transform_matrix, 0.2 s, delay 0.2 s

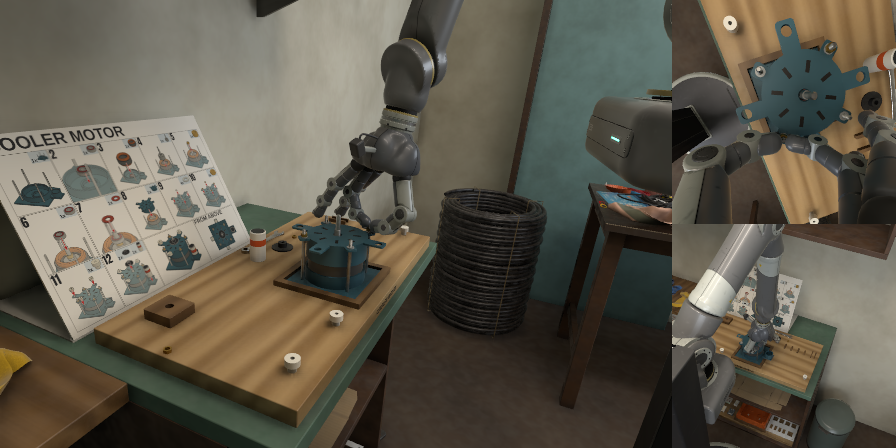R 464 -75 117, 15 12 -98, 88 -46 8, 3, tips 0 -15 158, 30 100 173, 0 12 160, -30 101 173. Camera 305 635 379, 28 -90 -34, -95 -32 6
matrix: 0.442 0.885 0.146 0.464 0.881 -0.459 0.116 -0.075 0.170 0.077 -0.982 0.117; gripper: 0.003; thumb: 0.000 -0.015 0.158; index: 0.030 0.100 0.173; middle: 0.000 0.012 0.160; ring: -0.030 0.101 0.173

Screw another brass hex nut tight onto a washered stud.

matrix: 0.975 0.163 0.148 0.463 0.147 -0.983 0.113 -0.077 0.164 -0.089 -0.982 0.116; gripper: 0.000; thumb: 0.000 -0.006 0.153; index: 0.030 0.095 0.176; middle: 0.000 -0.003 0.152; ring: -0.030 0.095 0.176
